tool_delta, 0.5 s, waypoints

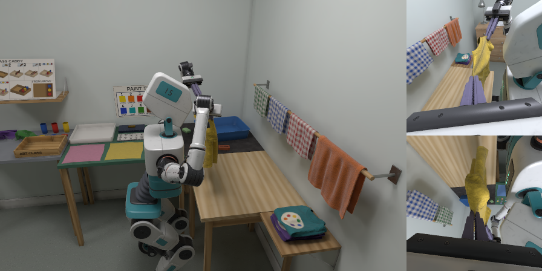R 49 532 1308, 13 58 81, -99 0 16, 4. L -2 531 1581, 41 57 -71, -86 0 -50, 2. Base. Camera 1024, 1 44 90, 100 -2 0

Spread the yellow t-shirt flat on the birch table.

R500500499500500500496 L500500499500500500498 B500500500
